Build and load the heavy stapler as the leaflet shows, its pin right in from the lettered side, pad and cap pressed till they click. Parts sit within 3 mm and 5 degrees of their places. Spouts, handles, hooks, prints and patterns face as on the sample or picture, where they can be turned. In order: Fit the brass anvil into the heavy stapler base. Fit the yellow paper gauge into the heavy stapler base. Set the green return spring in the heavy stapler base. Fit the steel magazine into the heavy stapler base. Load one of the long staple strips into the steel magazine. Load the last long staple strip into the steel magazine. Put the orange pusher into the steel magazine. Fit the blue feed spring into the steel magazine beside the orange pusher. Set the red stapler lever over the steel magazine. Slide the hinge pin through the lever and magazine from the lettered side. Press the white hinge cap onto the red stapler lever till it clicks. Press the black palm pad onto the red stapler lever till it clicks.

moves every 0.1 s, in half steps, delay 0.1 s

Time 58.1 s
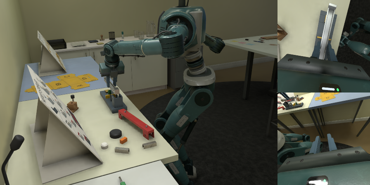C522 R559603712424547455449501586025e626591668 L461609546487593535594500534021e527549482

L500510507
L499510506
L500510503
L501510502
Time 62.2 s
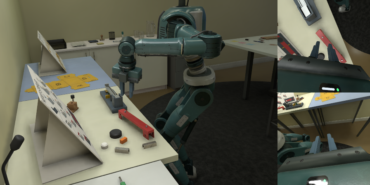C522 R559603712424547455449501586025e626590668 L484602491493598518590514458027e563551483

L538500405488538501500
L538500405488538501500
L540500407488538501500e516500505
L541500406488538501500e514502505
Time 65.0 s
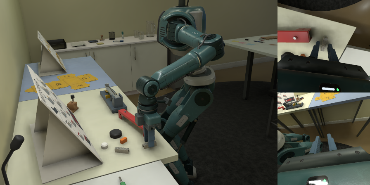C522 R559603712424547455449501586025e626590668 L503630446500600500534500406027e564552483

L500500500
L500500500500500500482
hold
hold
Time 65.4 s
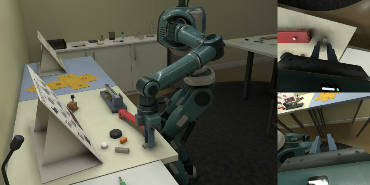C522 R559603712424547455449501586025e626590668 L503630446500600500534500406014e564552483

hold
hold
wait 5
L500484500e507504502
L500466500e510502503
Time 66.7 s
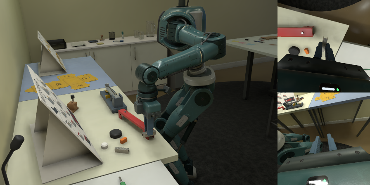C522 R559603712424547455449501586025e626591668 L502613446499600500534500406012e567551484

L484408538502514499500e503490500
L471430567500524500500
L462460589500532500500
L460482599502536499500
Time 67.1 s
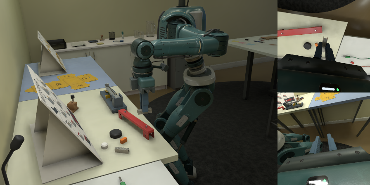C522 R559603712424547455449501586025e626591668 L498598458500600500520500402012e568549484

L456496604502538499500e484500495
L456500607500538500500e477502493
L456502607501538502500e468502491
L457502606503536500500e460502490
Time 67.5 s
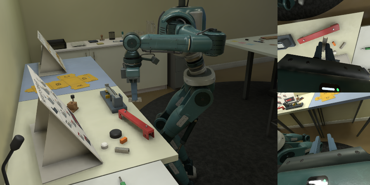C522 R559603712424547455449501586025e626591668 L489597480500600500492500400012e564548483

L456502604503536500500e452502489
L454500605502538499500e440498488
L454500605500538500500e429496489
L457500606501536502500e424498493
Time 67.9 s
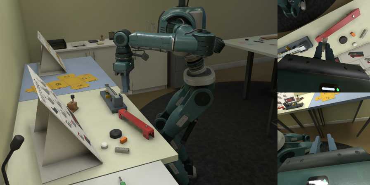C522 R559603712424547455449501586025e626590668 L480597502500600500466500406012e551548480

L457500606503536500500
L457500606503538500500
L456502607500538500500
L456502604500538500500
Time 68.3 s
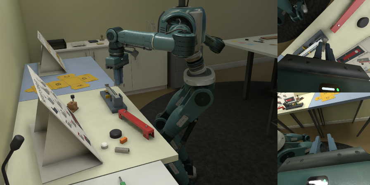C522 R559603712424547455449501586025e626591668 L471597524500600500442500419012e532548481

L456500604501536502500
L457500606503536500500
L457500606503538500500e393494544
Re500494500 L457502606500538500500e396492552
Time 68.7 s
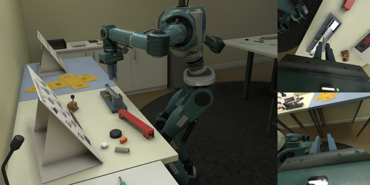C522 R559602712424547455449501586025e626590668 L462597546500600501422501437012e509547488

L460512599501536502500e405496560
L464526591501536502500
L474542565501530502500
L485554539500524500500
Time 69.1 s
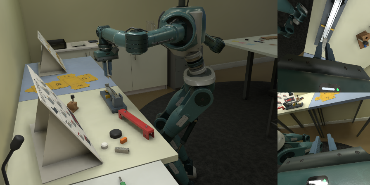C522 R559603713424547455449501586025e626590668 L455602565500600500409500459012e492548499

L492548516500514500500
L498534504501508502500
L500516500
hold
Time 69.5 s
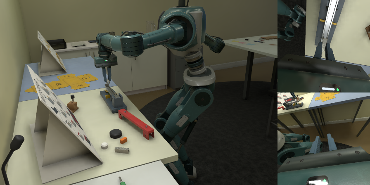C522 R559603712424547455449501586025e626590668 L454610567500600501406500466012e490551501

hold
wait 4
L501510494
L503522490499500498500
L503526490
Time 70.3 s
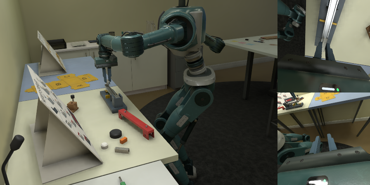C522 R559603713424547455449501586025e626590668 L454611566500600501406500466012e491552500

L500522497
L500516500
L500512503
L498508504
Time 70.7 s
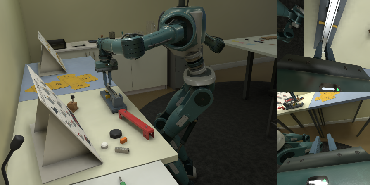C522 R559603712424547455449501586025e626590668 L454615565500600500406500466012e491553501

L498506504
L498504504
L500504503
L500502500
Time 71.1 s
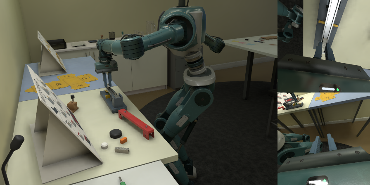C522 R559603712424547455449501586025e626590668 L454617566500600500406500466012e490553501

hold
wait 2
L500500500498500501509
hold
L501500502500500500500
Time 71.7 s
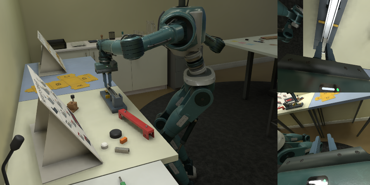C522 R559603712424547455449501586025e626590668 L454617566500600499406500466017e490553501

hold
L500492500
L499478498
L502460486500500500506
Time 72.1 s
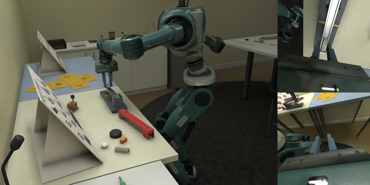C522 R559603712424547455449501586025e626590668 L454616566500600500406500466021e490553501

L508448464
L513450435
L516464409500498500500
L519478393500496500500
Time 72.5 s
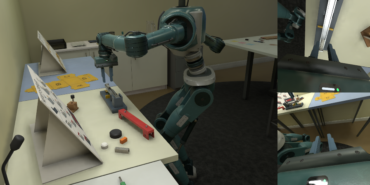C522 R559603713424547455449501586025e626590668 L456606557500600500406500465027e500549493

L522486387500490500500
L524490386499484498500
L522492387499480498500
L522496387499476498500
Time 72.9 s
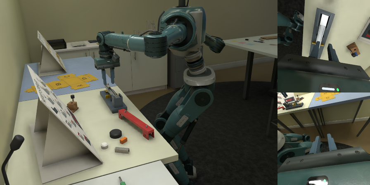C522 R559603712424547455449501586025e626590668 L460603533500600500409500458027e520548484

L522500387498472501500
L522500387498470501500
L522498387500468500500
Re498500501 L522500387499468498500e556502495
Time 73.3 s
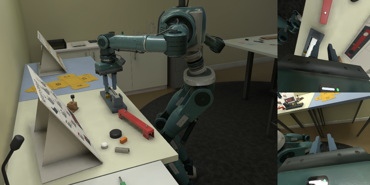C522 R559603712424547455449501586025e626590668 L465603510500600500420500440027e536547480

L522500387499470498500e549506498
L521500389500470500500
L522500387500470500500
L523506389498470501500
